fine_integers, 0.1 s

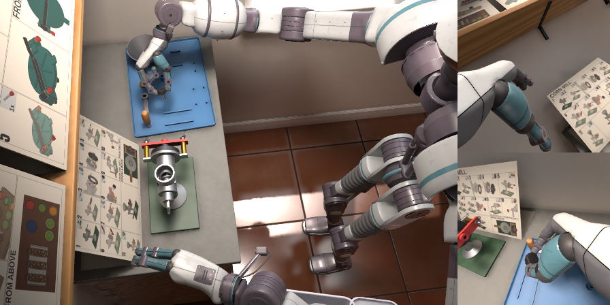R 728 -345 1011, -27 60 -76, 96 15 -22, 13, tips 21 34 153, 24 79 155, 9 55 79. L 695 301 1216, 60 -22 -77, -72 26 -64, 119, tips 21 14 152, 30 -130 154, 6 -130 154. Base. Camera 571 515 2225, -4 -44 -90, -100 8 0
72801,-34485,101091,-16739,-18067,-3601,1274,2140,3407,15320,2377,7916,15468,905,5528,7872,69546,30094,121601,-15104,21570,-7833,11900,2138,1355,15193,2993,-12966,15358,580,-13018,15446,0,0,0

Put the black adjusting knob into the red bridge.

72599,-32081,101381,-16542,-16272,-4148,0,2326,5133,14901,2613,6284,14979,906,5530,7862,69533,30095,121595,-15103,21571,-7836,11900,2133,1347,15195,2996,-12955,15362,580,-13006,15449,2,3,2
